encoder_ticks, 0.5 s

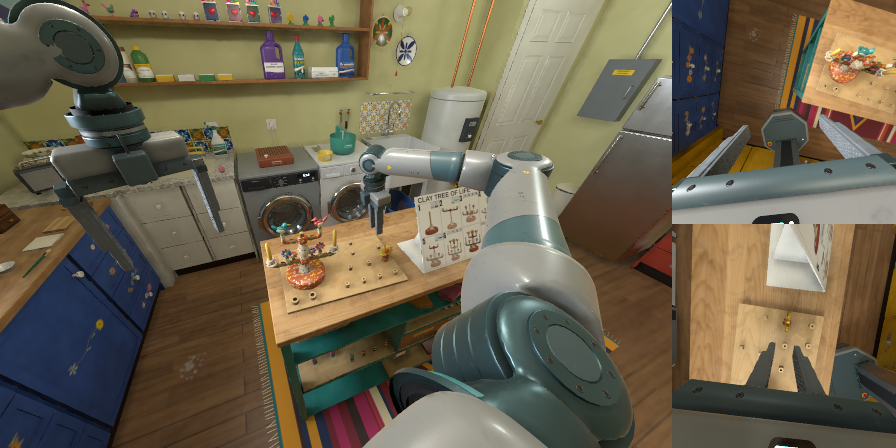R joints 107 79 -111 99 -94 91 -46, 495 -614 189, -7 -14 -99, -91 42 0, 33. L joints 114 8 -84 91 -66 98 -94, 519 -63 430, 0 0 -100, 0 -100 0, 128. Torso joints 798. Camera 120 -63 678, 59 -55 -59, -68 -73 0
3266,2949,784,3173,980,3086,1523,33,3341,2141,1094,3086,1294,3168,980,128,798

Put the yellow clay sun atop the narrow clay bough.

3184,2995,761,3131,948,2974,1452,33,3340,2142,1094,3085,1294,3168,979,128,798
